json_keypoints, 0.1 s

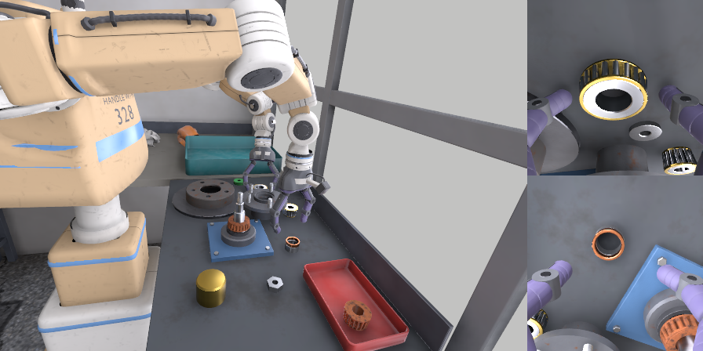R 464 -141 77, 1 0 -100, -92 -40 -1, 70, tips 0 -44 146, 0 43 147. L 469 185 16, -7 -34 -94, 98 -20 0, 72, tips 0 45 146, 0 -44 146. Base. Camera 237 -662 427, 25 89 -38, 97 -24 8
{"right": {"points": [462.6, -140.8, 197.5, 505.1, -122.5, 77.8, 422.3, -158.8, 77.1], "thumb": [0.0, -43.9, 146.1], "index": [0.0, 43.2, 146.8]}, "left": {"points": [476.9, 225.8, 128.8, 513.8, 176.1, 16.2, 423.5, 194.2, 16.2], "thumb": [0.0, 44.6, 146.1], "index": [0.0, -44.1, 146.5]}, "base": [0.0, 0.0, 0.000]}

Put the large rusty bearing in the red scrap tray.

{"right": {"points": [434.6, -128.5, 243.1, 478.4, -115.5, 123.0, 390.4, -141.2, 123.1], "thumb": [0.0, -44.9, 146.0], "index": [0.0, 44.4, 146.7]}, "left": {"points": [476.6, 225.8, 128.5, 513.5, 176.1, 16.0, 424.0, 194.0, 15.7], "thumb": [0.0, 45.0, 146.1], "index": [0.0, -43.3, 146.5]}, "base": [0.0, 0.1, 0.000]}
